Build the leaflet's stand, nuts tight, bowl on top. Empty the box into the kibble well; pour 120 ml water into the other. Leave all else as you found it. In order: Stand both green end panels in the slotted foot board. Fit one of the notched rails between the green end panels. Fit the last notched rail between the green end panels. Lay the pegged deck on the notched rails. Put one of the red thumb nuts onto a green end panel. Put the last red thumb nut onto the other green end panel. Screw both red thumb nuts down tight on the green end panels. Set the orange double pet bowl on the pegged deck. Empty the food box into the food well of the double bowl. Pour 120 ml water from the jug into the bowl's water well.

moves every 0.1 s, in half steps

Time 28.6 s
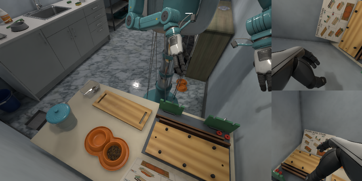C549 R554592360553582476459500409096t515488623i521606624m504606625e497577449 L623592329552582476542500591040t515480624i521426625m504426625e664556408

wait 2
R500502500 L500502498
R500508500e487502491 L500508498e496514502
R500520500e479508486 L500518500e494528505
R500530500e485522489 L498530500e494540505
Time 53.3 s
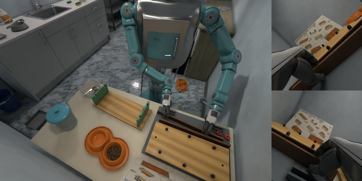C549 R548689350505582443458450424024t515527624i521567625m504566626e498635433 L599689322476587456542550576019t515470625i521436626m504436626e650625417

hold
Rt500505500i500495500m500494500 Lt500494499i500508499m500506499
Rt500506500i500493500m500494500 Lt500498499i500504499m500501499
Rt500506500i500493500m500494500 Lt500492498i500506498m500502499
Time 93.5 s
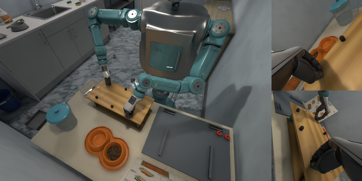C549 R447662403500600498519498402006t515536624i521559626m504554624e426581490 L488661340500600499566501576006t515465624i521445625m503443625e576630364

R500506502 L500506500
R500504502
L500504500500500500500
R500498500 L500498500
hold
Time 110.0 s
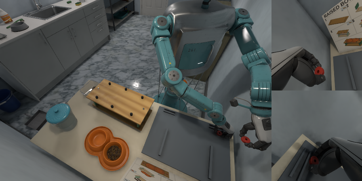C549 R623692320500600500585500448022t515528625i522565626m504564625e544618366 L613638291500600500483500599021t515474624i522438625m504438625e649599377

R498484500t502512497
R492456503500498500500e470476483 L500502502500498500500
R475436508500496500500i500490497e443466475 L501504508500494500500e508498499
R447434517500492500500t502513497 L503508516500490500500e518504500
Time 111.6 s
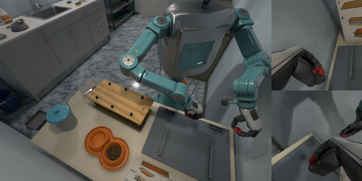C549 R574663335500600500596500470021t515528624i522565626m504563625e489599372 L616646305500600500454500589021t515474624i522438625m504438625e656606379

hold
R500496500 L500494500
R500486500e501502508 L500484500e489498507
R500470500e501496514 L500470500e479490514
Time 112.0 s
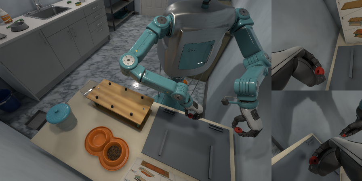C549 R575662335500600500596500470021t515528624i522565626m504563625e489599372 L616644304500600500454500589021t515474624i522438625m504438625e656606380

R500458502e503486516 L498456502500500498500e477478516
R500448502e503482516 L500448502e479472514
R500452500e503478514 L500452500e481470514
R500460498e505476512 L502460500e485468513
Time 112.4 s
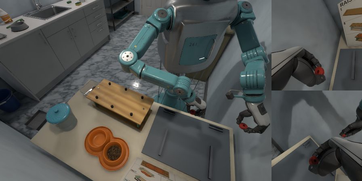C549 R574652335500600500596500470021t515528624i522565626m504563625e489595375 L616634305500600500454500589021t515474624i522438625m504438625e651600383

R500460500e505474510 L500460500e485464511
R500458500e505472510 L500460500e485464511
R500460500e505472510 L500460500e485464511
R502462500e507472509 L500460500e487464511
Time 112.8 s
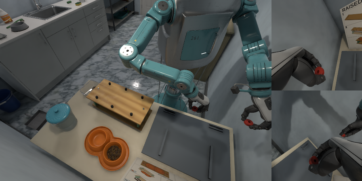C549 R574643335500600500596500470021t515528624i522565626m504563625e490589377 L616625305500600500454500589021t515474624i522438625m504438625e648592385

R500462500e507474509 L500462500e487464509
R500462500e507476509 L500464498e485464509
R500466500e507478511 L500466498e483466512
R500472500e509480511 L500472500t500486496i499509497m501503499e481468514
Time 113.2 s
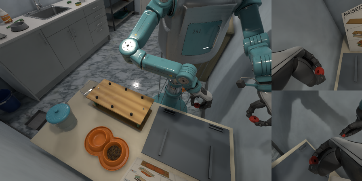C549 R575635335500600500596500470021t515528624i522565626m504563625e492584380 L617617305500600500454500589021t515474624i522438625m504438625e644584387

R500484500e509494511 Le483482512
R500496500e505504508
hold
hold
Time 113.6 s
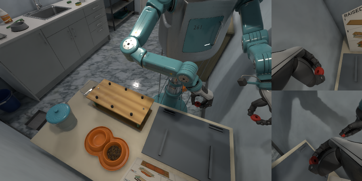C549 R575633335500600500596500470021t515528624i522565626m504563625e493583381 L616616305500600500454500589022t514474624i521438625m505437625e642582389

L500496500
Rt503514496i498488496
B500497497
B500491488
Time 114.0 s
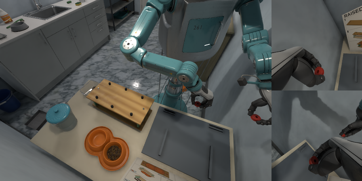C549 R574633335500600500595500470021t516528624i520565626m504563625e492583381 L616615305500600500455500589022t514474624i521438625m505437625e642582388

B500482476
B499473464
Lt502486497 B498465453
B498459444
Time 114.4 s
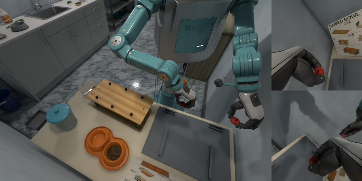C549 R551633336500600500592500460021t516528625i520565626m504562625e474583391 L589616301500600500464500593021t514474624i521438625m505437625e623582382

Rt501514496m500498499 B497454437
B497449432
B496446428
B496445425
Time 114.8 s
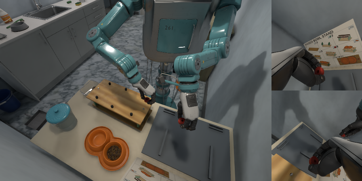C549 R505633345500600500582500442021t516528624i520565626m504563625e441583415 L535616303501600500484500599022t514474624i521438625m505437625e585582375

B496445424
B496446426
B496448430
Lt503486496 B497453436
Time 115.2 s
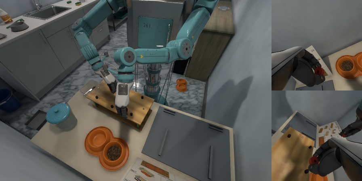C549 R463633363501600500568500427021t516528624i520565626m504563625e412583449 L484615316501600500505500600022t514474624i521438625m505437625e543582377

Rt500514497i500489497 B498458444
B498465452
B499472462
B500480473
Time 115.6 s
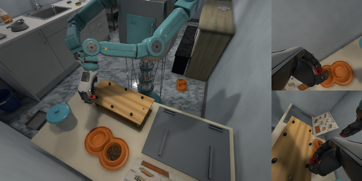C549 R429633386501600500554499416021t514528625i520565626m504563625e397583474 L442615336501600500522500597021t516474624i521438625m505437625e516582383

B500489485
hold
L504500498502500502500
hold
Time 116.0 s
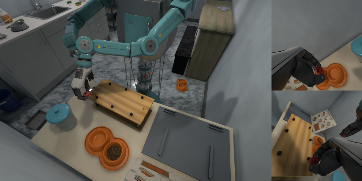C549 R425633390500600500552500414021t514528625i520565626m504563625e395583479 L436615340500600500525500597021t516474624i521438625m505437625e511582385

hold
hold
hold
Le495506511
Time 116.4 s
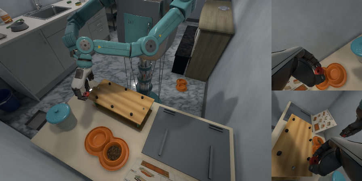C549 R425633390500600500552500414021t514528625i520565626m504563625e395583479 L436615340500600500525500597021t516474624i521438625m505437625e511582385

Le490510519
hold
L500500500
hold
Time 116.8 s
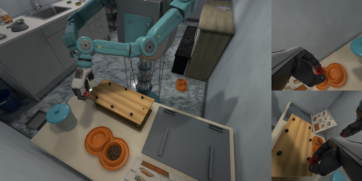C549 R425633390500600500552500414021t514528625i520565626m504563625e395583479 L436615340500600501525499597021t516474624i521438625m505437625e510583387

hold
hold
hold
Re510518501
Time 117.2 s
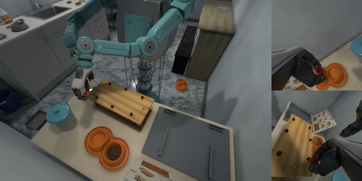C549 R425633390500600500552500414021t514528625i520565626m504563625e395583479 L436615340500600500525500597021t516474624i521438625m505437625e510583387

Rt503514496e524542502
R502500500e534556501
R500500500e542558500
Re548558496
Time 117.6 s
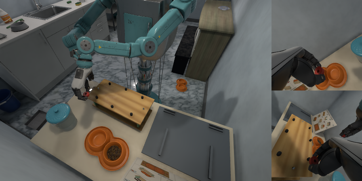C549 R425633390501600500552499414021t515528625i520565626m504563625e402594479 L436615339500600500525500597021t516474624i521438625m505437625e510583387

Re553556491 Lt501487497i499510497
Re557554487
Re563550482
Re566546478
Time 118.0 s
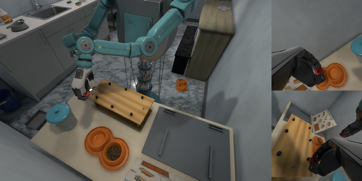C549 R425633390501600500552499414021t515528625i520565626m504563625e414605477 L436615339500600500525500597022t516474624i521438626m505437625e510583387

Re570540473
Re571534469
Re573528465
Re573522463
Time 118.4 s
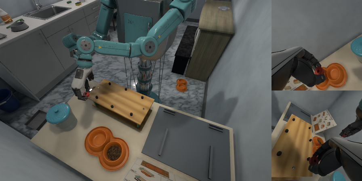C549 R425633390501600500552499414021t515528625i520565626m504563625e429613471 L436615340500600500525499597022t516474624i521438626m505437625e510583387

Re567514464
R500500500
Rt501514496i500488496
hold
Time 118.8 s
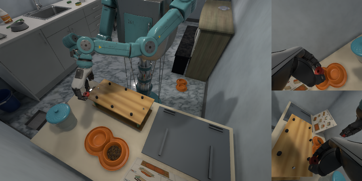C549 R425633390501600500552500414021t515528625i521565626m504563625e438615466 L436615340500600500525500597022t516474624i521438626m505437625e510583387

hold
hold
R502504500500490500500 L522510502500494500500
R502510502500478500500e470492505 L547522506500488500500e543534482
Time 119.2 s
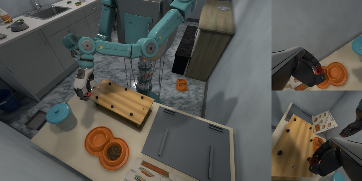C549 R425634390500600500556500417021t514528625i521565625m504563625e437614466 L439617340500600500522500598022t516474624i521438626m505437625e511585387

R504514502500470500500e457486510 L565532508500486500500e561540470
R504516502500466500500e455482508 L573536507502484500500t500487497e568538472
R504516504500464498500e458480502 L575538509502482500500e563540484
R503518506500464498500e462480498 L575536509502482498500
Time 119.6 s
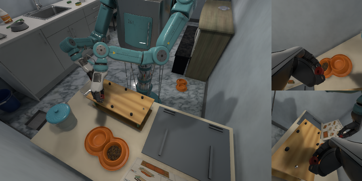C549 R426637390501600500575500434021t514528625i521565625m504563625e428611467 L455624342500600501510499600022t515474624i521438625m505437625e525594382

R502518504500464500500e473482490 L573536509500482498500
R502518502500464500500 L575536509500482500500
R504516502500464500500 L577536509502484500500
R504516504500464500500 L575536507502484498500
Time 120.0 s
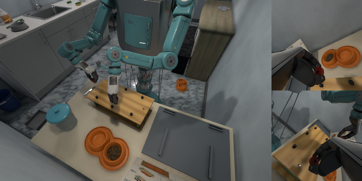C549 R427641391501600500590500457021t514528625i521565625m504563625e424607464 L471632344500600501497499600022t515474624i521438625m505437625e538603384

R504516504500466500500 L573536509500482498500
R504518504500464498500 L575536509500482498500
R504516502500464498500e488478477 L575536509500482500500
R504516502500464500500e484476477 L575536509502482500500
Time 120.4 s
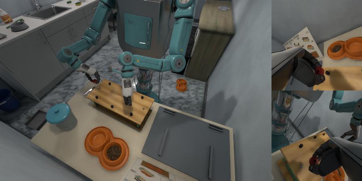C549 R428645392501600500598499482021t514528625i521565625m504563625e422603460 L487640346500600501484499599022t515474624i521438625m505437625e551609387

R502518504500464502500e490478477 L575536509502482498500
R502520504500466500500e498480474 L573538507500482498500
R504524504502466500500e498478474 L571544507500484500500
R504532504502468500500e498478474 L565548508500486500500
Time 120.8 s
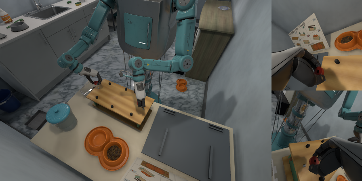C549 R428650393501600501600499508021t514528625i521565625m504563625e420599454 L503649348500600501472499596022t515474624i521438625m505437625e563613392

R502542502500480500500e498484480 L543552506500490500500
R500546500500492500500e501490488 L520552502500494498500
R500532500e501494494 L506534501
R500510500
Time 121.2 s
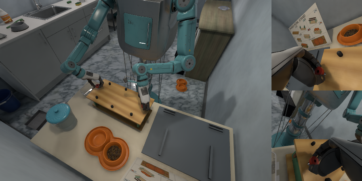C549 R429657393501600502599499515021t514528625i521565625m504563625e420596451 L507657348501600501468499595022t515474624i521438625m505437625e568615395

R500500500498500500500t503514497m501498500
hold
hold
hold
hold
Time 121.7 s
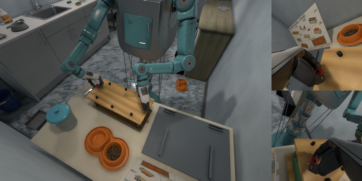C549 R429657393501600501599499515021t515528625i521565625m505563626e420596451 L507657348501600501468499595022t515474624i521438625m505437625e568615395

hold
R502500498 L500500498
hold
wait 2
R500502502 L500502502t502486497m499504499
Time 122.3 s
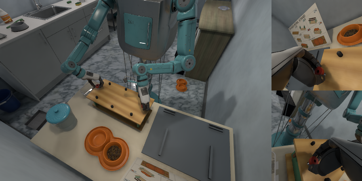C549 R429657392501600501599499515021t515528625i521565625m505563626e420596451 L507657348501600501468499595022t515474624i521438625m505437625e568615395

R500506502 L500506502502500500500
R500510502500498502500 L498508502
R500512502 L498510500
R500512502 L500510500
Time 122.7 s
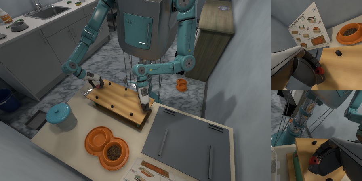C549 R429659393500600501599500516021t515528625i521565625m505563626e421596451 L507659348501600502468498595021t515474624i521438626m503437625e568615396

R500510500 L500510500
R500510500 L500510500
R500510500 L500510500
hold
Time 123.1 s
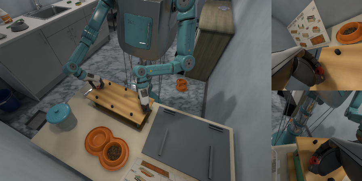C549 R429661393500600501599500516021t515527625i521564625m505563625e421596450 L507661348501600502468498595021t515474624i521438626m503437625e568616396

L500502502
hold
hold
R500504502500536500500t503517495i499488496m500498499 L500502502502536500500t501485496i500512497m501505498
R500504500500572500500t504520494i499487496m500497499 L500502502502572502500t501482495i500513496m501506498
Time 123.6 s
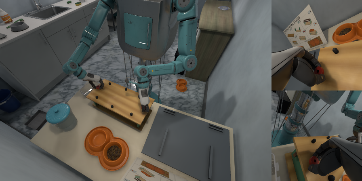C549 R429661393500600501600500498021t515528625i521564625m505563625e421598453 L507661348501600502485498599021t516474624i521438626m504437625e571615396

R498504502500588500500i499486496 L500500502502588502500
R500504502500590500500 L500502502502588502500
R500506502500588500500 L500502504502588502500
R498504502500582500500 L500502504500582504500
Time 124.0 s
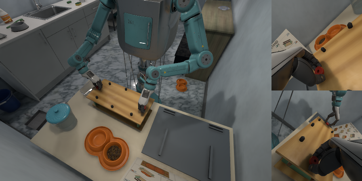C549 R429661393500600501579500439021t515528625i521565626m505563625e420608472 L507661349501600502547498588021t516473624i522438626m504437625e587607390

R498504502500554500500 L500502502500552502500
L502500500502520502500
L500502500502504500500
hold
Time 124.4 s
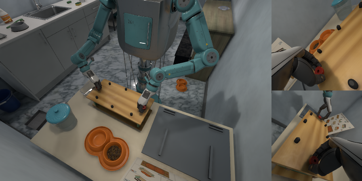C549 R429661393500600501569500427021t516528625i521565626m505563625e421611478 L507661349501600502560498580021t516473624i522438626m504437625e591603387

R500504502
R500504502500506500500 L502502502500506500500
R500504502500536500500 L500502502502536500500
R500506502502568500500 L500502504502568500500
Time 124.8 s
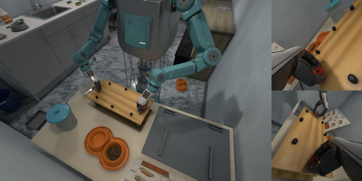C549 R429661393500600501555500416021t516528625i521565626m505563625e423612480 L507661349501600502573497568021t516473624i522438626m504437625e593601385

R500504502502582500500e554536543 L502502504502584502500
R500504502500584500500 L502504502502584502500
R500504502500582502500 L504502500502580502500e489444449
R500504502500580502500e568524514 L504502500502576502500
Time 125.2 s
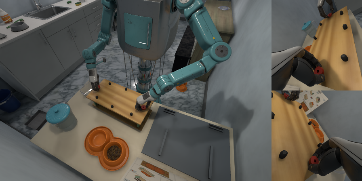C549 R429661393501600501498501400021t516528625i521565626m505563625e435619487 L507661349501600502599498514021t515473624i522438626m504437625e594589375

R498504502500560500500e541512508 L502502498502556502500
R498504502500528500500 L500502500500528502500
R500504502 L500502500
R500504502
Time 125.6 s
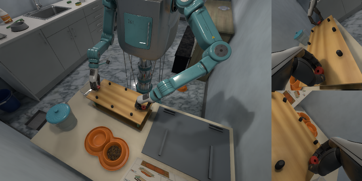C549 R429661393501600500479500402021t516528625i521565626m505563625e441621488 L507661349501600502600500495021t516473624i522438626m504437625e591587372

hold
R500504502502522500500e504502500 L502502498500522500500
R500506502502556500500e510504495 L502502498500556500500
R500506502502580500500e512502483 L502502500502580500500
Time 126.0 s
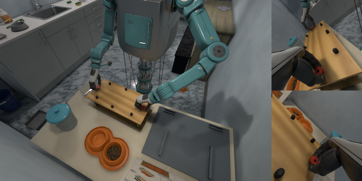C549 R429661393501600500454501411021t516528625i521565626m505563625e441621487 L507661349501600502595500470021t516473624i522438626m504437625e588587371

R500504504502588500500e509498471 L502502500502586502500
R500506502502588502500e504494457 L502502498502588502500
R502506502502588502500t502519494i499485495m500496498e505492445 L502502498500588502500
R500504502500566502500 L500502498500566502500
